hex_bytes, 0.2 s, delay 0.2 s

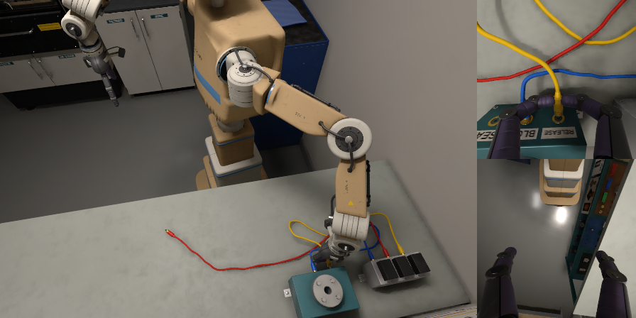R -457 610 717, 0 100 0, 32 0 -95, 126, tips 0 -74 146, 0 74 147. L 267 904 199, 1 100 -4, 99 0 16, 6, tips 0 14 129, 0 -9 130. Base. Camera 941, -2 83 56, 100 3 0

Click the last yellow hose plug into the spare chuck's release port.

8027FA8008008008000008008008008008008007CC8037FE800800800FFF8008008008008117F2800800800
